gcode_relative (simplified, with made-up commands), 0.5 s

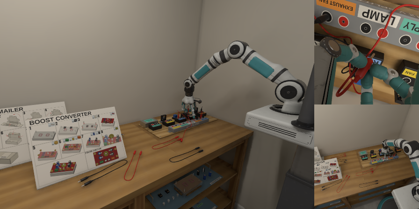R 704 25 124, 9 -17 -98, 65 75 -7, 10, tips 0 -13 132, 102 -33 138, 8 10 132, -8 11 132, -107 -35 135. Base. Camera -198 1065 570, 75 -59 -28, -61 -79 4

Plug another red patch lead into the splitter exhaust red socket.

G91 G1 X-3.1 Y-38.1 Z4.3 A0.4 B-1.4 C-4.5 S7.7
